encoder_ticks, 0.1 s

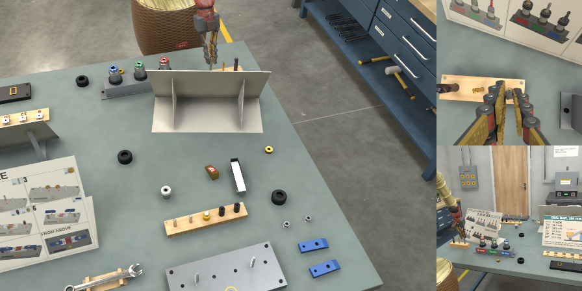R joints -2 -3 40 108 0 17 0, 551 16 110, 31 1 -95, 4 -100 1, 10. Torso joints 261. Base. Camera 1791 -471 1146, -59 26 -76, 36 93 4
2029,2017,2502,3271,2043,2241,2047,10,261,0,0,2048

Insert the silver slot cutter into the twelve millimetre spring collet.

2030,2000,2483,3273,2048,2278,2042,0,261,0,0,2048
